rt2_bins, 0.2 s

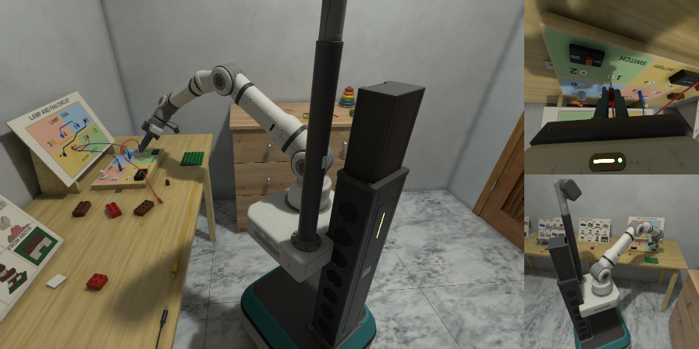R 722 368 76, 10 64 -76, -99 16 1, 10. Base. Camera -447 601 567, 68 -53 -51, -61 -79 0

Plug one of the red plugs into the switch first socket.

0 128 128 126 128 128 128 255 128 128 128
